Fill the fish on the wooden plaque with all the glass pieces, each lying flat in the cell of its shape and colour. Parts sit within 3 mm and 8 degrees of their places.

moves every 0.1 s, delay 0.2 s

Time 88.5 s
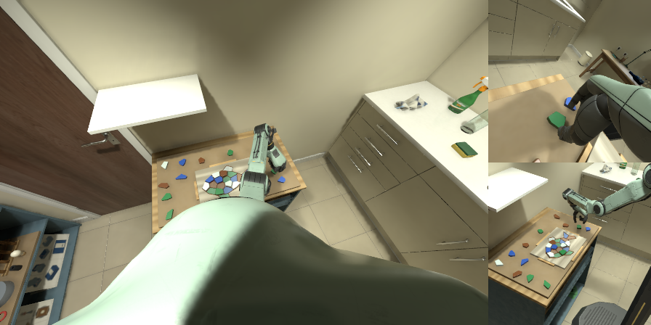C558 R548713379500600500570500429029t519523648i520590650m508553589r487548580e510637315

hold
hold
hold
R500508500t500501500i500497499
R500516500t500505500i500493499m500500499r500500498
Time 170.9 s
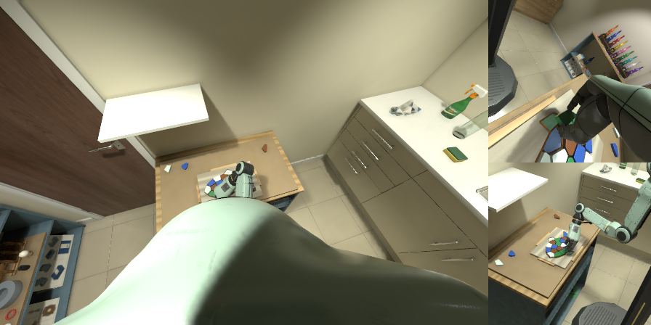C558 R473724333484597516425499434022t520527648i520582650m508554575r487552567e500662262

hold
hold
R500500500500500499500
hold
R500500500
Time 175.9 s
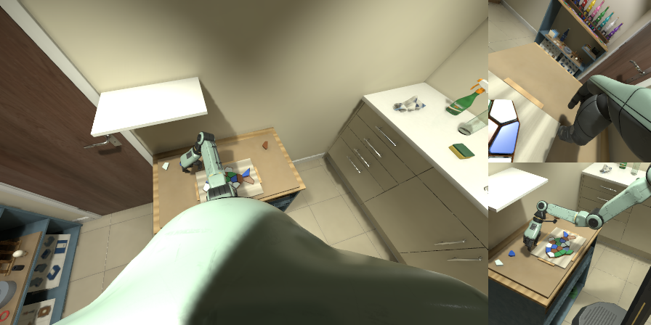C558 R423712371497600506406500466028t519523648i520589650m508552589r487548579e481644303

Re500521499
Re500520500
Re500520501
Re500520501
Re499520502
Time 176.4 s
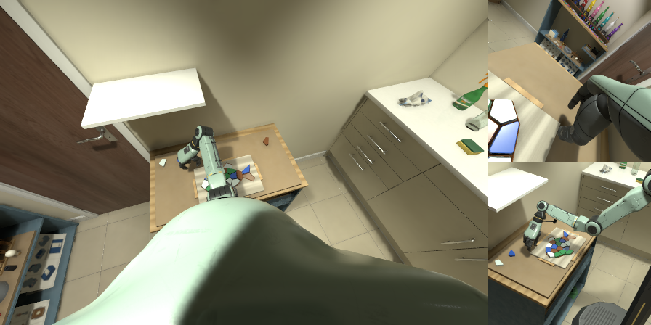C558 R423700371497600506406500466028t519523648i520589650m508552589r487548579e481645302

Re499519502
Re499518502
Re499518503
Re499518503
Re499518504
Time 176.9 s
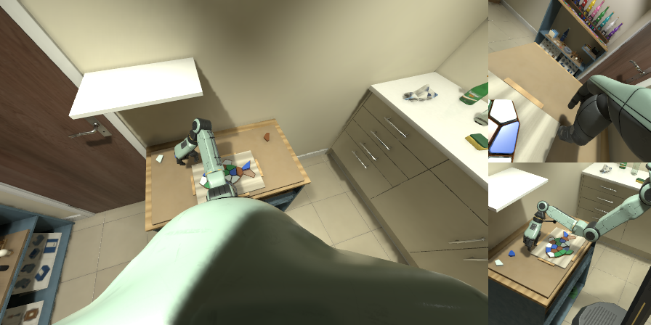C558 R423688371497600506406500466028t519523648i520589650m508552589r487548579e481645303

Re499518504
Re498517504
R500501500e499514504
Re499511503
Re499510503
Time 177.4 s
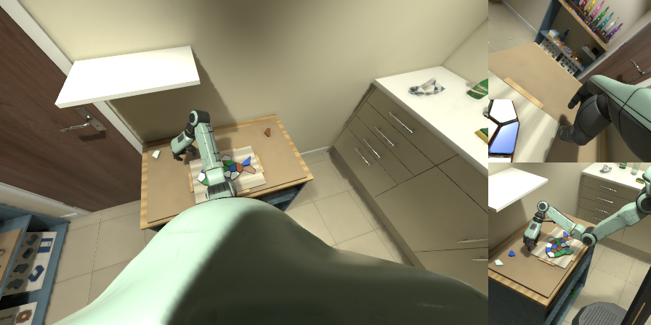C558 R423678371497600507406500466028t519523648i520589650m508552589r487548579e480642305

Re499508503
hold
Re499504501
R500501500
hold
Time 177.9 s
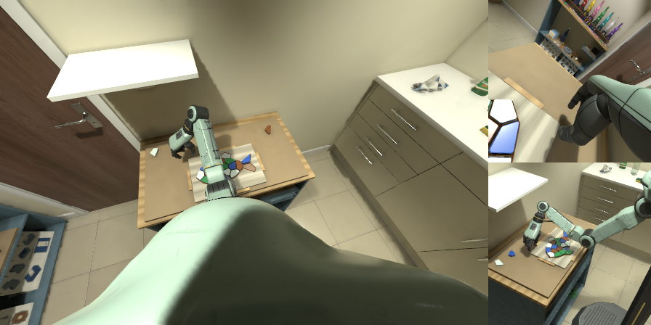C558 R423673371497600506406500466028t519523648i520589650m508552589r487548579e479642306

hold
hold
R498501502
R493501505500502499500
R482501514499504499500
R471501522498506499500
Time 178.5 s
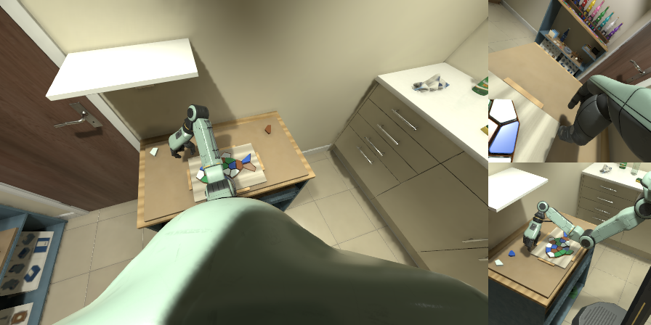C558 R423673372498600506406500466028t519523648i520589650m508552589r487548579e478641307

R465500528498508500500
R462501530498509500500
R465503529498509500500
R469505525499508500500
R478507518500506500500
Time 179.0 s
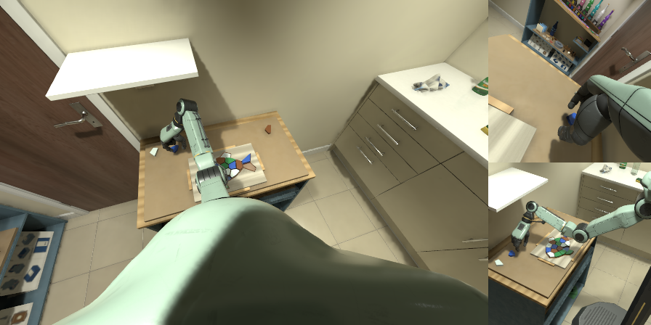C558 R408673383500600502403501477028t519523648i520589650m508552589r487548579e470630316

R488508510
R496508504501501501500
R499505501
R500503501
hold
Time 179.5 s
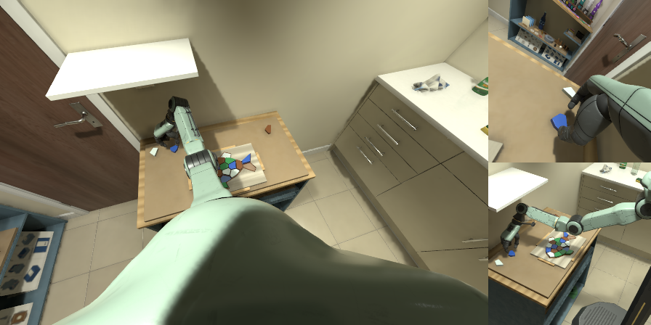C558 R397677391501600500401501486028t519523648i520589650m508552589r487548579e464620323

hold
hold
R501508500t500498500i500502500
R501516500
R500516501
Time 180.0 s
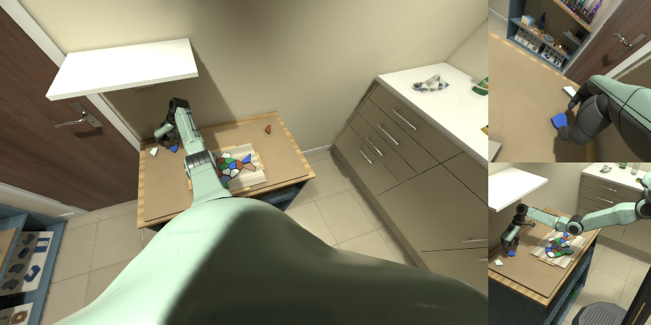C558 R397679391500600501401500486029t519523648i520590650m508552589r487548579e464620323

R500512501
R500508501
R501505500
hold
hold
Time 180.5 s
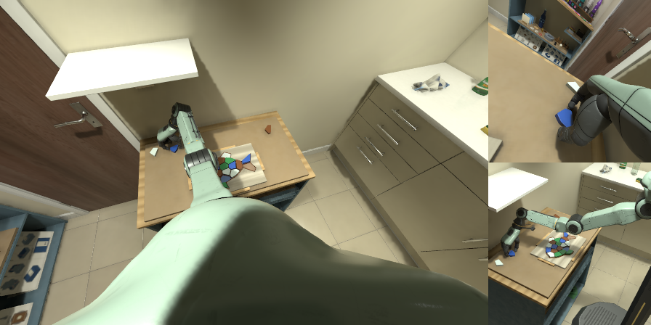C558 R397685392500600500401500486031t519522648i520591650m508552589r487548579e464619324

hold
R499501500t500503500i499496500
R499502500t500505500i500495500
R500501500i500495500
Rt500504500i500494500
Rt500503500i500495500
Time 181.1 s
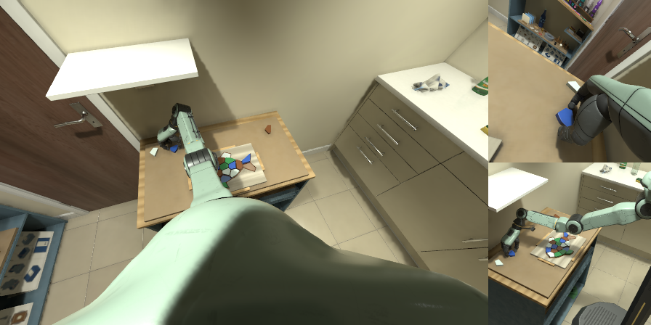C558 R397686392500600501401500486027t519524648i519588650m508552589r487548579e464618324

Rt500503500i501494500
Rt500501500i500497499
R500499500t501505499i501494498m500500498r500500498
R500495500t501507499i501493498m500500496r500500496
R500490499
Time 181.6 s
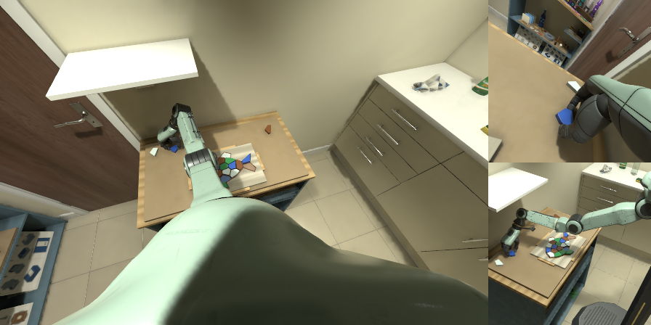C558 R397686392500600501401500486022t519527649i520583650m508552589r487548579e464619324

R502483498t500507499m500500496r500500496
R504478497499501500500m500500496r500500497
R510478495499503501500m500500496r500500497
R516481490500505502500m500500496r500501497
R523487485500507502500
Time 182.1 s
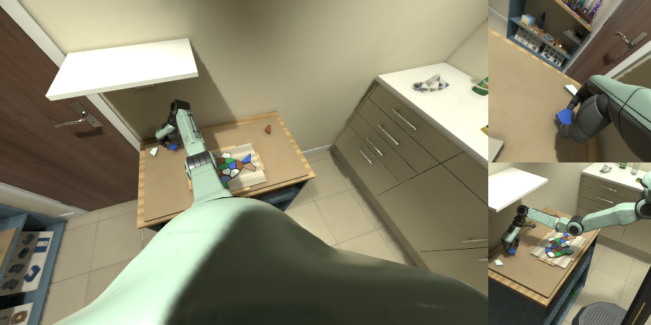C558 R398679391500600500401500487021t520527649i520582650m508553583r487548574e465621322

R528493482499508502500t501507499m500500496r500501497
R530498481499509502500
R533500479499511503500m500501497r500501498
R537501477499512503500
R540501474500512503500m500501499r500502499
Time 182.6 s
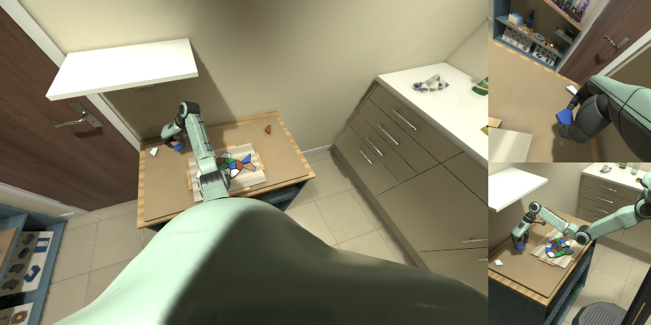C558 R413672382495600501400495502021t520527649i520582650m508553577r487550569e478641307

R543500472500514503500
R547501470500515503500
R550501468500516504500
R552501467500516504500
R552501466501516503500
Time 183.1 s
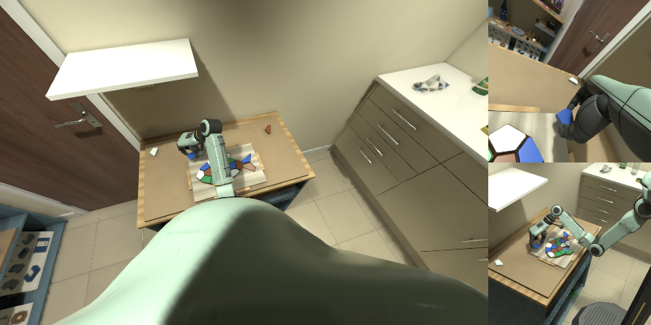C558 R433672370490599504404489525022t520527649i520582650m508554576r487552568e490654289

R551502466501517503500
R551502467501517503500
R548502469502515503500
R540502474502512502500
R530503480501510501500
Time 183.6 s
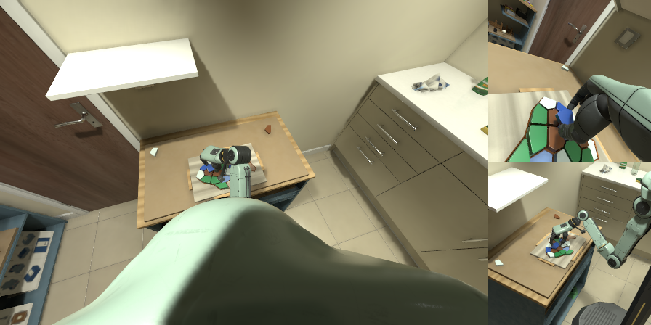C558 R464673350483598512419480556022t520527649i520582650m508554576r487552568e500663252

R517504489500506500500
R508504496
R503503500
R501502500
R500501500
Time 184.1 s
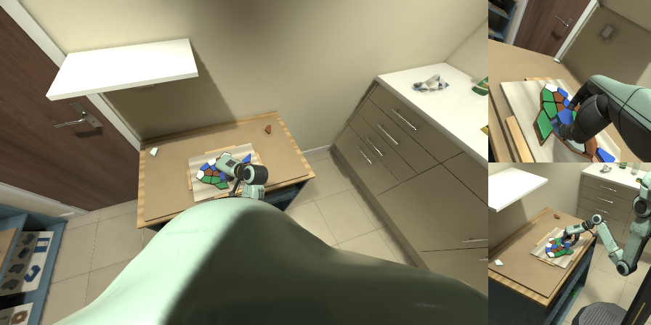C558 R476674343483597515427477565022t520527649i520582650m508554576r487552568e499663243

hold
R500500500500501500500
hold
hold
R500506500
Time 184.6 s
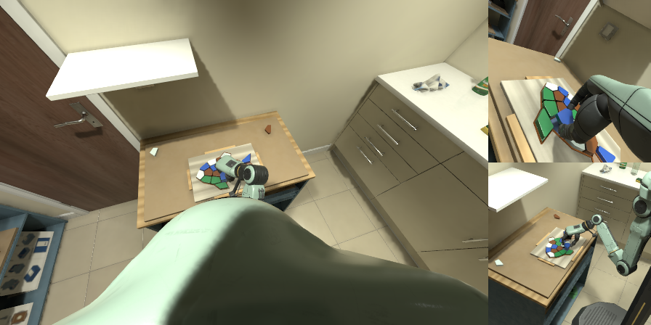C558 R476674343483597515428477565022t520527649i520582650m508554576r487552568e499663242

R500513501
R500513501
R501510500
R501507500
R500503500
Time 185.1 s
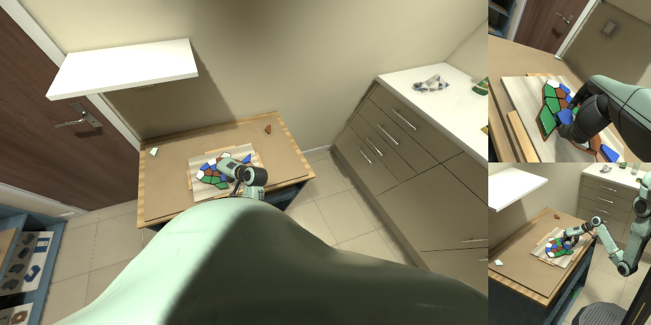C558 R476679344483597515427478565022t520527649i520582650m508554576r487552568e499663240

R500501500
hold
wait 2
R500500500t500504500i500497500
R499501500t500501500i500499500
Rt500499500i500501500
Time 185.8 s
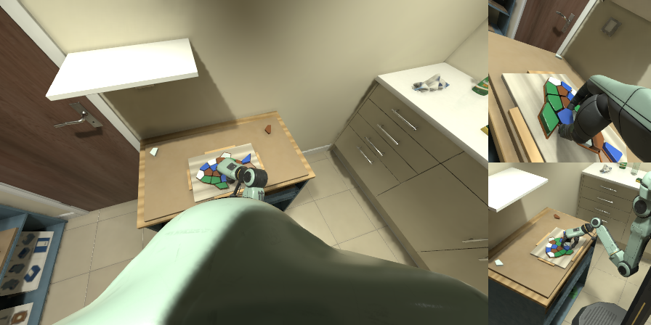C558 R476681344483597515428477565022t520527649i520582650m508554576r487552568e499663240

R500500500
R500497500t500498500i500501500
R500493500
R498487501t500497500i500503500m500499504r500499503
R493484503499499500500t500498500i500504500m500499507r500499506
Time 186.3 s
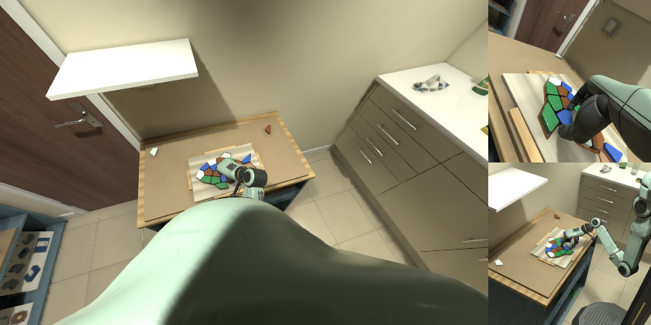C558 R476680344483597515428478565024t520526649i520584650m508554576r487552568e499663240

R481486508499496500500m500500507r500499506
R469489514499495499500m500500507r500499506
R459494519498493498500m500500506r500498505
R451497521498492498500m499499505r500498504
R447499522498492498500r500499503
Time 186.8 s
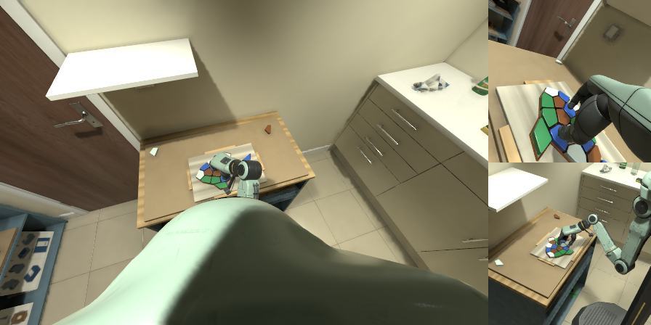C558 R466673348484598513424480561028t519524649i520588650m508553585r487550576e500663252

R446500523498491498500
R446500523499491498500
R447499523499491498500
R447499523499491498500
R446500523499492498500
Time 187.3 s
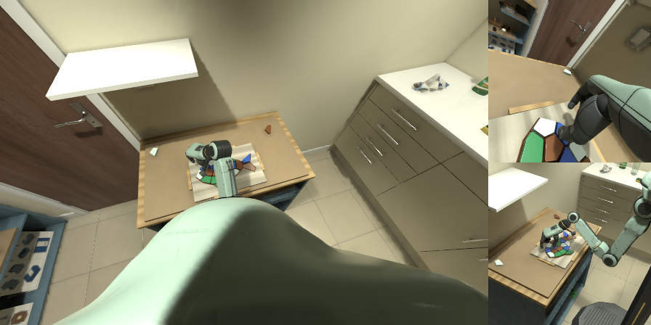C558 R440673358488599507414486550028t519523649i520588650m507552589r487548580e494660270

R446500523499492498500
R447499523500491498500
R447499523500491498500
R447500523500492498500
R451500521500492498500
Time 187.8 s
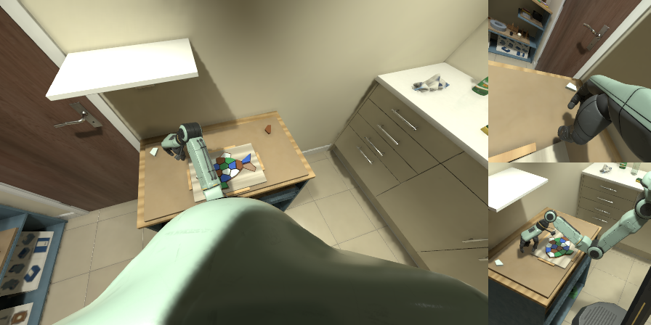C558 R407673371493600502406493533028t519523649i520588650m507552589r487548580e475648295

R456500519500493498500
R460500517500494499500
R464501516501494499500
R468502515501495499500
R473505513501496499500
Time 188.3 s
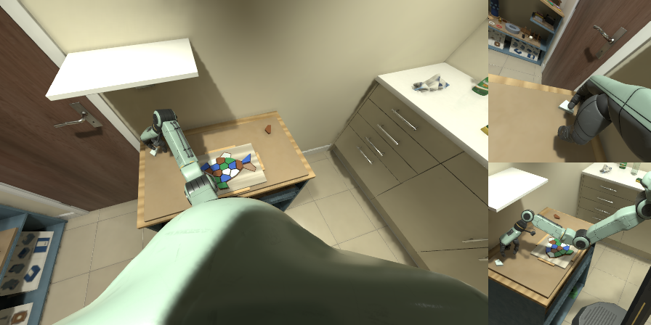C558 R384673380498600500402498521028t519523649i520588650m507552589r487548580e462634308

R479507510501497500500
R487508506500498500500
R495508503
R499507501
R501506501
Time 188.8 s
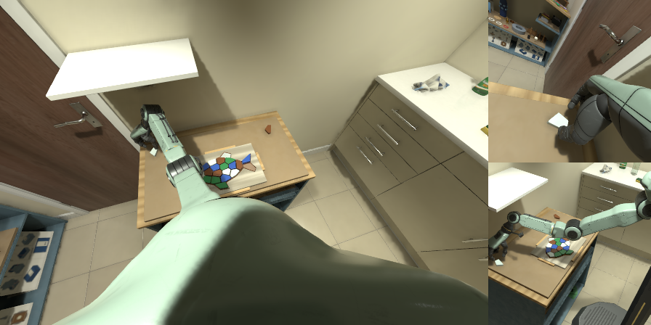C558 R370676386500600499401501514028t519523649i520588650m507552589r487548580e451617317

hold
hold
R500500500
hold
R500501500t500501500i499499500
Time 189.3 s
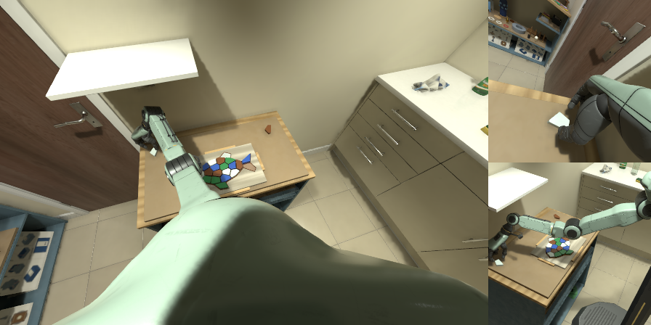C558 R370678386500600500401500514028t519523649i520588650m507552589r487548580e451618317

R500507500t501504500i500497500
R500514501t500501500i499499500
R500516501501501500500
R500512501m500501501
R500509500
R500505500
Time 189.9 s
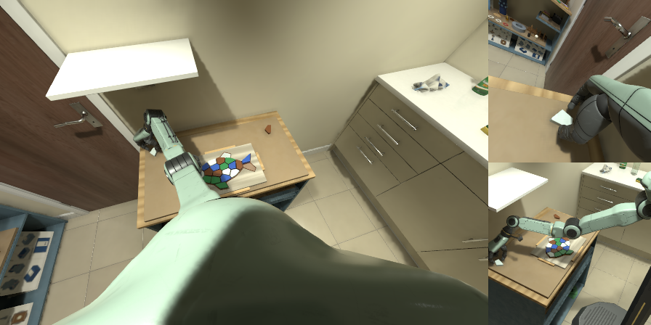C558 R370683386500600500401500514025t520525649i519587650m508552589r487548580e451617317

hold
hold
hold
R500500500t500504500i500496500
R500501500t500505500i501495500
Rt500505500i501495500
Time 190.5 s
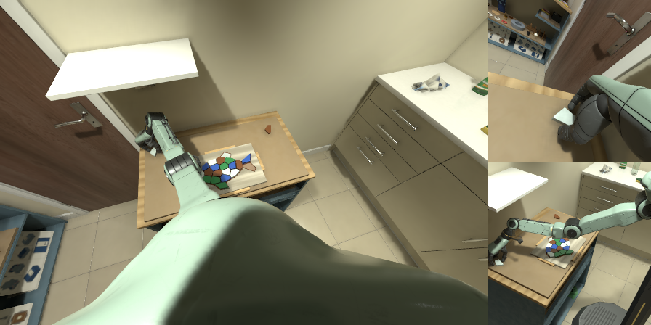C558 R370685386500600501401500515026t520525649i519588650m508552589r487548580e451617317

Rt500504500i501495500
R500500500t500504500i500495500
Rt500504500i500495500
Rt500501500i500498500
R500499500t500504499i500495499m500500498r500500499
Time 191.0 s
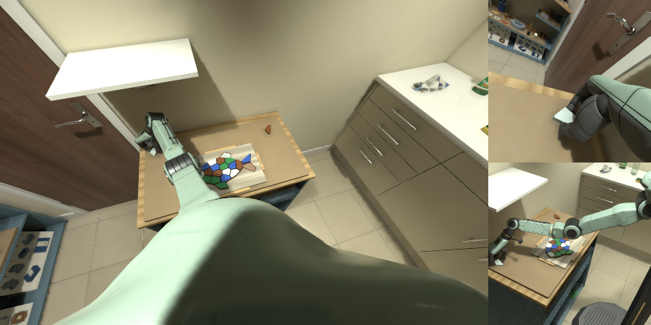C558 R370686386500600501401500515017t520531649i521581650m508553590r487548580e450617317

R500495500t501508498i501492498m500500496r500500496
R500490500
R502483500499501500500t500509498i501491498m500500496r500500496
R506478500499503500500m500500496r500500497
R514478499500506499500m500500496r500500497
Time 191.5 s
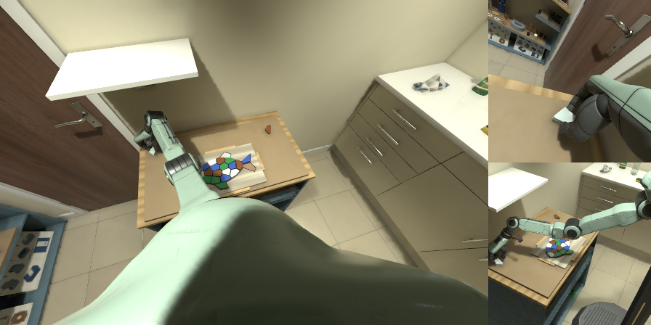C558 R370682386500600500401500515015t520532649i521580650m508553585r487548576e451618317

R522481498500509498500m500500496r500501497
R531487498499513497500
R539493498498517497500m500500496r500501497
R544498497498519497500
R550500497498522496500m500501497r500501497
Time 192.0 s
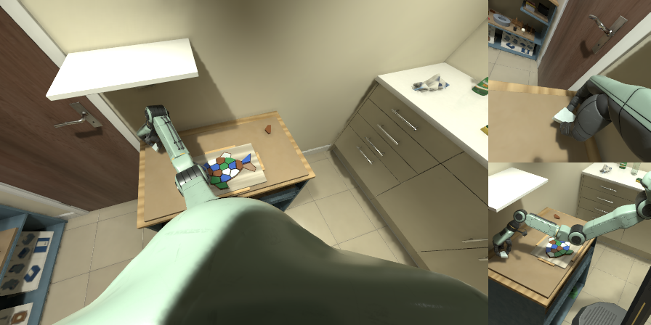C558 R384673386503600499406503535015t519532649i520579650m508553579r487550571e459631310

R556501497497524496500
R558500497497525496500
R559500498497525496500r500501499
R559501498496525496500
R559501497496525496500
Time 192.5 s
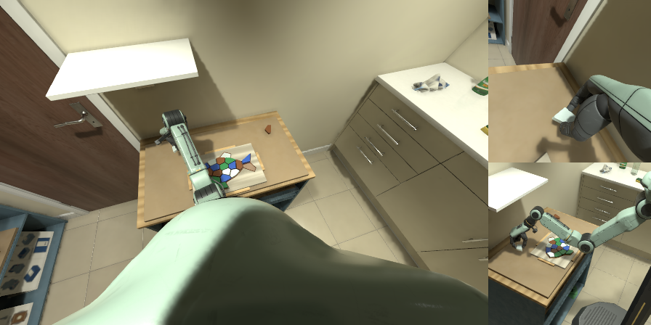C558 R411672384506600493428509569015t519532649i520579650m508554576r487551568e470642301

R559501497496525497500
R559501498495525497500
R559501498495525497500
R559501498495525498500
R559501497495525498500
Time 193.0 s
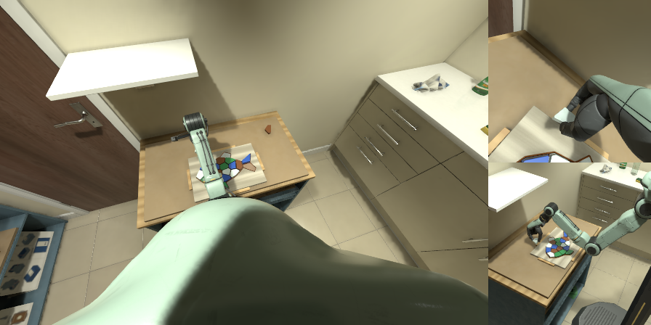C558 R446673383504598482472518594015t519532649i520579650m508554576r487551567e483650294

R556501497495523498500
R546502498496520499500
R535503499497515499500
R520503500498508499500
R509503500499504499500
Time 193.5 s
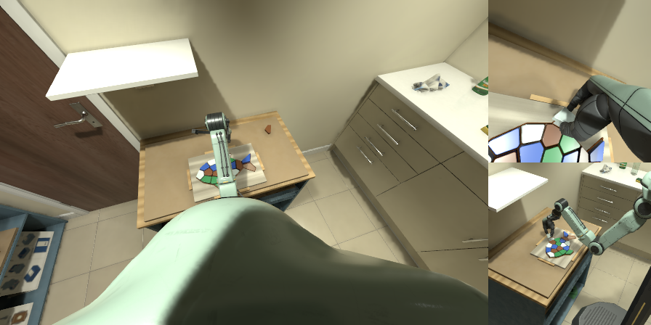C558 R471673382497597475508525596015t519532649i520579650m508554576r487551567e490652293

R503503500
hold
hold
R500507500
R500513500
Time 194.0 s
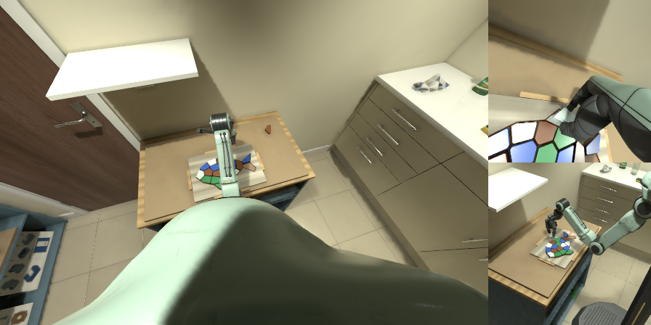C558 R475674382496597474514526595015t519532649i520579650m508554576r487551567e492652293

R501513500
R501509500
R500506500
R500504500500500501500
hold
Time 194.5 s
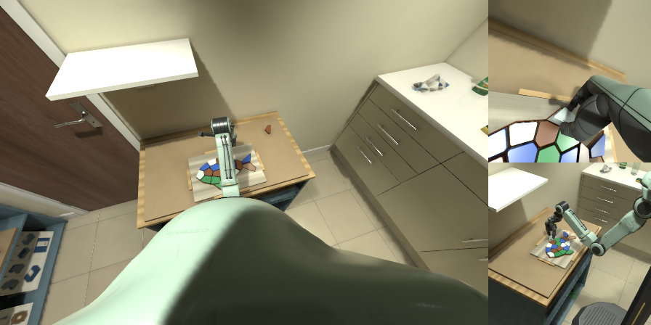C558 R475680382496596474514526595015t519532649i520579650m508554576r487551567e492653291

hold
hold
R500501500t501504499i501496499
Rt501500500i500499500
Rt500499500i500501500
hold
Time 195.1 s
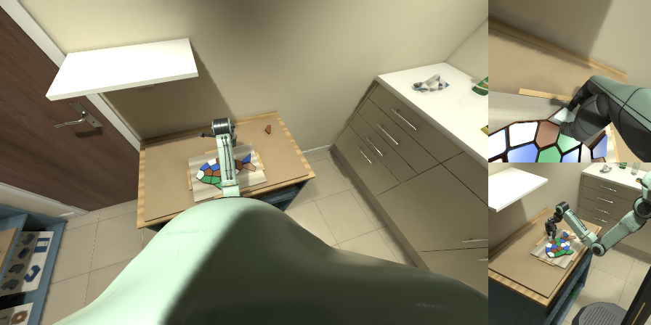C558 R475681382495596474514526595016t520532649i520580650m508554576r487551567e492653290

R500496499t500499500i500501500
R500492500i500501500
R502488502500499499500t500496500i499504500m500499504r500499503
R506485505501496498500m500499508r500497507
R515485513502489497500m500498509r500497508
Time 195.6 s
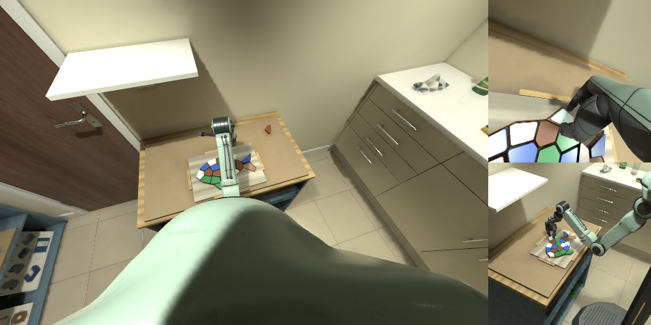C558 R475678382496597474513526596020t519530649i520583650m508554577r487551568e492653292

R525488522503482495500m500498505r500499507
R535493529504476493500m500499504r500500505
R540498532506472492500
R542500533507470493500m500501502r500500502
R542500533508470494500m500501502
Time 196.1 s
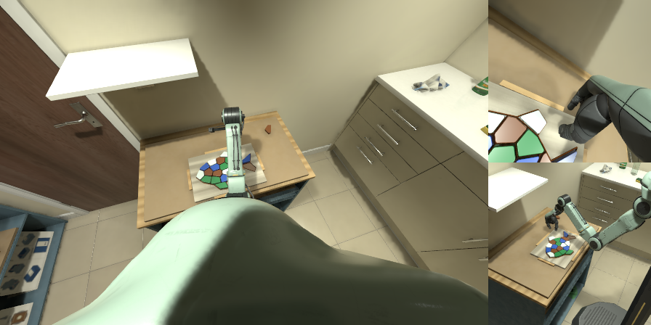C558 R488673393512597481485521597022t519527649i519586650m508551587r487548578e495649298

R541499532509471495500m500501502
R541500531510472496500m500501502
R541501530510473497500
R540500529510473498500
R538500528509474498500
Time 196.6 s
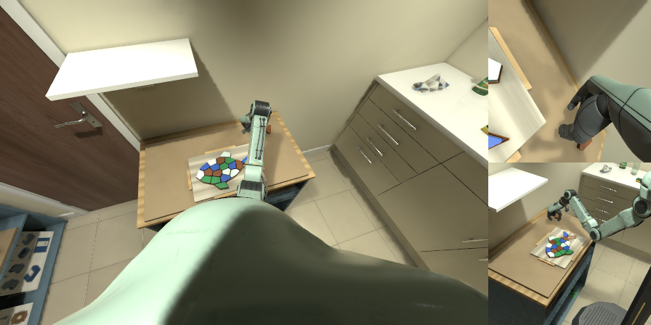C558 R513673414525596510433510574023t519527649i519586650m508552589r487548580e510642309

R534501525508478499500
R529502521508481500500
R526502518507483501500
R522503516505485501500
R519506513504488500500
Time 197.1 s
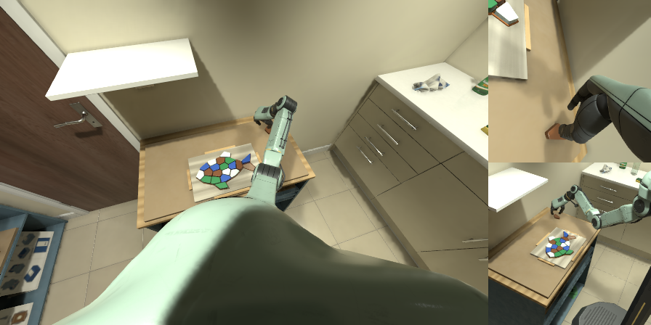C558 R529673428519593531411503545023t519527649i519586650m508552589r487548580e521632318

R512508508503493500500
R505508503502496500500
R501506501
R500504500
R500502500
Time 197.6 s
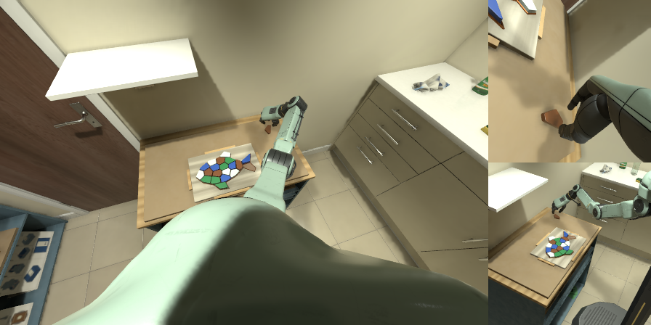C558 R536677433512591539404500529023t519527649i519586650m508552589r487548580e529620326

hold
hold
R500508500
R501516500t500497500i500502500
R501516500500499500500
